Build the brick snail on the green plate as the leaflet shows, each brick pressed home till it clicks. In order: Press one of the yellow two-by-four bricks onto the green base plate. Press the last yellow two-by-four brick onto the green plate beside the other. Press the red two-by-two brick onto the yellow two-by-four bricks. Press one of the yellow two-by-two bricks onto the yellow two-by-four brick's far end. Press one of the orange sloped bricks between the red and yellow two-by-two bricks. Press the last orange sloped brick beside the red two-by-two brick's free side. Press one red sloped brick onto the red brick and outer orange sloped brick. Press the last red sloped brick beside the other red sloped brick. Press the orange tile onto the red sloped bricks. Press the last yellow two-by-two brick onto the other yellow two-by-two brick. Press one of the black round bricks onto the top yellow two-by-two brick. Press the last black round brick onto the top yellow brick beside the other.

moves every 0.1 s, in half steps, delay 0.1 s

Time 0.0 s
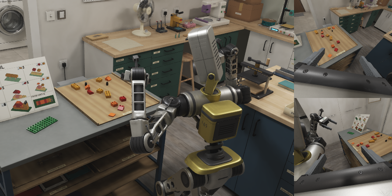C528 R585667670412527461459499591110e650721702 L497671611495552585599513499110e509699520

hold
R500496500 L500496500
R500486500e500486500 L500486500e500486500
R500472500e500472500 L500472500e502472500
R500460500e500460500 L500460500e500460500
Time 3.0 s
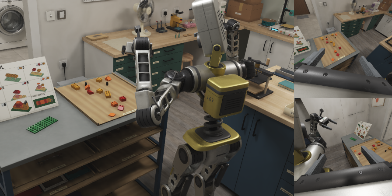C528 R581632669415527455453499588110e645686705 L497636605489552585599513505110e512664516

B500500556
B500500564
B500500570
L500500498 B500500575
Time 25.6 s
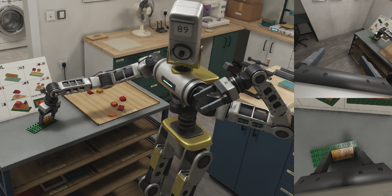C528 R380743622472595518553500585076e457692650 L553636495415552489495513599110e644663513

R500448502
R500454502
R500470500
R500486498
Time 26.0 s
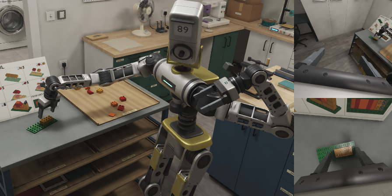C528 R380734622472594518553500584076e456689651 L553636495415552489495513599110e644663513

hold
hold
hold
B502500505
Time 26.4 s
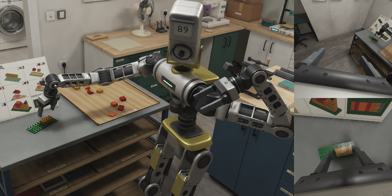C528 R380732622472595518553500584076e455689651 L553636495415552489495513599110e644664513

B506500518
R498502498 B512500536
R498502496 L500502498 B517501552
B520501560
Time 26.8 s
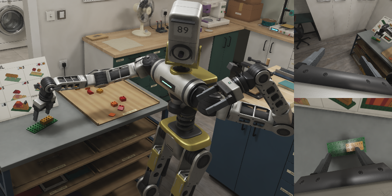C528 R376732607471595515547500588076e450689644 L558636493416552483488513598110e646664516

R500500498 B520501560
B517501553
B513501540
B507500522
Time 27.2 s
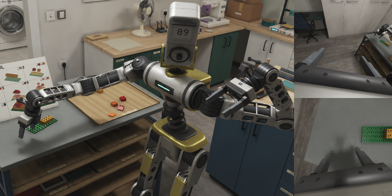C528 R369732571469595511532500595076e436689620 L568636490420552469471513595110e652664528

B501500505
R500500506 L498498502 B499500497
B499500495
B500500494
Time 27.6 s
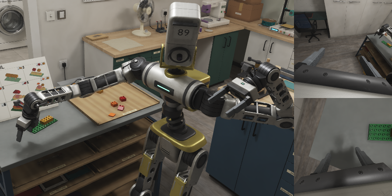C528 R369732567469594510530500595076e434689615 L570636490421552467469513594110e653664530

B500500492
B500500491
B500500490
B500500488
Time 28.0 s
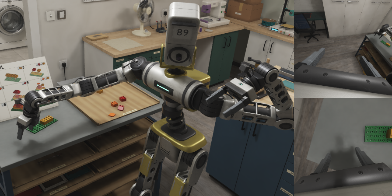C528 R369732572469595511532500595076e435689617 L567636489420552469472513595110e651663528

B501500486
B500500485
B500500485
B500500484
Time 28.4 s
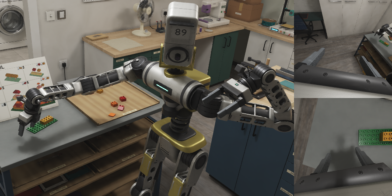C528 R368732579470595512536500593076e436689622 L563636488419552473476513596110e649663524

B500500483
B500500482
B500500482
B500500483
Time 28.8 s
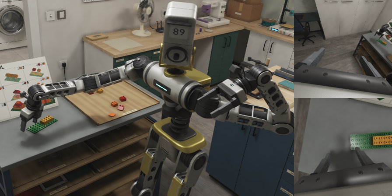C528 R368732589470595513541500591076e438689628 L558636488418552477481513597110e645663519

B500500483
B500500483
B500500484
B500500485
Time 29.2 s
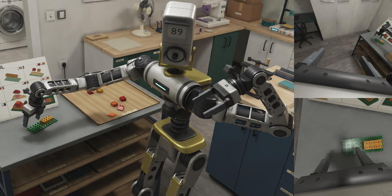C528 R368732598471595515546500589076e440689634 L552636488417552481486513598110e642663514

B500500486
B500500487
B500500489
B500500491
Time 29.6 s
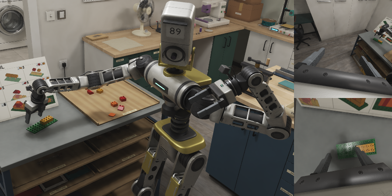C528 R369732605472595516549500587076e442689638 L548636488416552485490513599110e639663510

B500500492
B500500494
B500500495
hold
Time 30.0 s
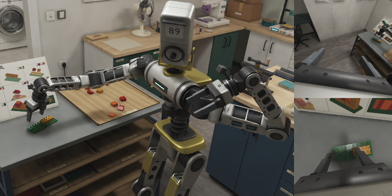C528 R369732609472595517551500586076e444689641 L546636488416552486492513599110e637663508

hold
hold
B500500499
B500500498
B500500497
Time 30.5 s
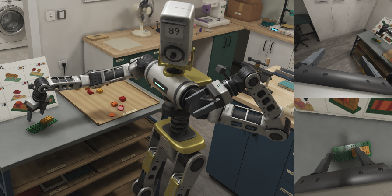C528 R369732610472595517551500586076e444689641 L546636488416552487493513599110e636663507

B500500496
B500500496
B500500495
B500500495
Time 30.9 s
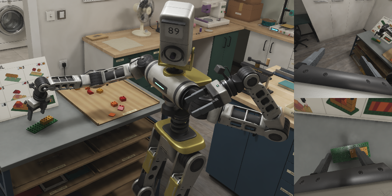C528 R370732612472595517552500585076e444689642 L545636488415552488494513599110e635663507

B500500494
B500500494
B500500493
B500500492
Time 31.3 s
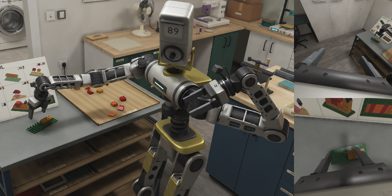C528 R370732615473595518554500584076e445689644 L543636488415552489495513599110e634663505

B500500492
B500500492
B500500492
B500500491
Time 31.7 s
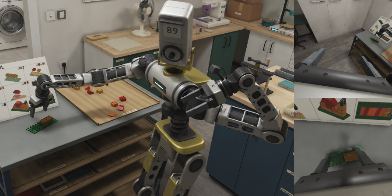C528 R371732620473595518556500583076e447689647 L540636488415552491498513599110e632663503

B500500491
B500500491
B500500491
B500500491
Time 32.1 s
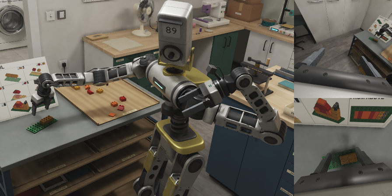C528 R372732625474595519558500581076e448689649 L538636488415552494501513599110e630663501

B500500492
B500500492
B500500491
B500500491
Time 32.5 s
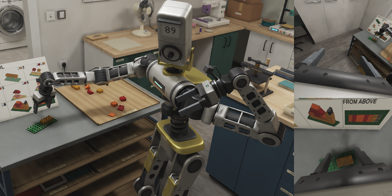C528 R373732629474595520560500580076e450689652 L535636489415552496503513599110e627663499

B500500492
B500500493
B500500493
B500500493
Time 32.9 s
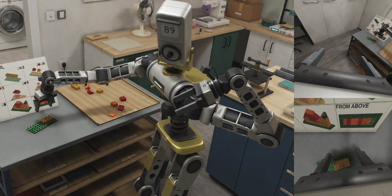C528 R374732633474595520562500578076e452689654 L533636489415552498505513599110e625663497

B500500494
B500500495
B500500495
B500500496
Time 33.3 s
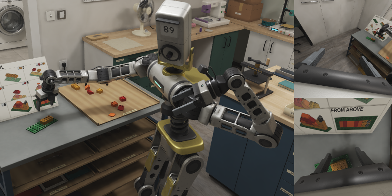C528 R375732637475595521564500577076e453689656 L531636489415552499507513599110e623663496

B500500496
B500500497
B500500498
B500500499
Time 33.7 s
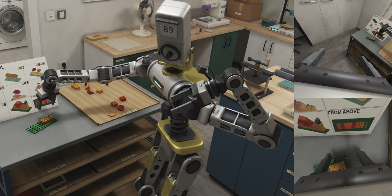C528 R375732638475595521564500577076e454689657 L530636490415552500508513599110e622663495

hold
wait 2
R509500513
R520498528500502500497
R536498551
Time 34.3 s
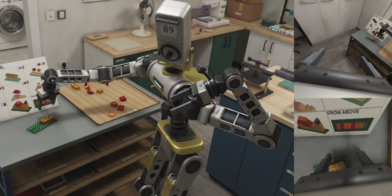C528 R376732639475595521564500577076e454689659 L530636489415552501508513599110e622663495

R549498568500504500497
R556498580500506500500
R556496584
R554496588500504498500
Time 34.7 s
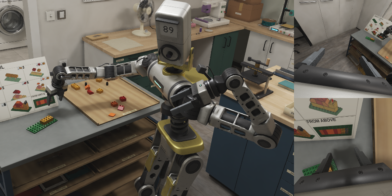C528 R386732653475594522567500575069e463690674 L530636490415552501508513599110e622663495

R549496592500506498495
R541496595
R535496597498504500497
R527496600498506500500
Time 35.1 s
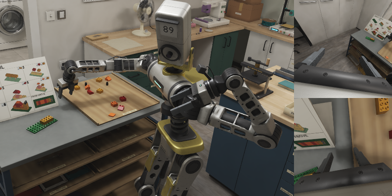C528 R396731673476594523569500573064e475684690 L530636490415552501508513599110e622663495

R520496602500506500500
R512496603
R506496603500504500495
R500496602500506500500
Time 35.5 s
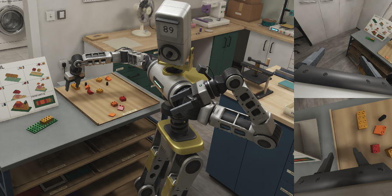C528 R401730694477595523571500570061e483673700 L530636490415552501508513599110e622663495

R494496602500506500497
R491502600
R491508592502504500500
R493516562
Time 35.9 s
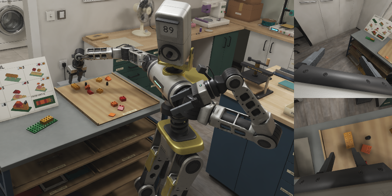C528 R400729717478595523574501568053e484670700 L530636490415552501508513599110e622663495

R496522532
R497516512
hold
hold
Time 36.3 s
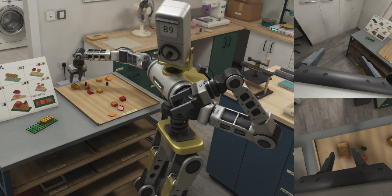C528 R399733726478595524575500567053e482674698 L530636490415552500508513599110e622663495

hold
R500510500
R500522500
R500536500
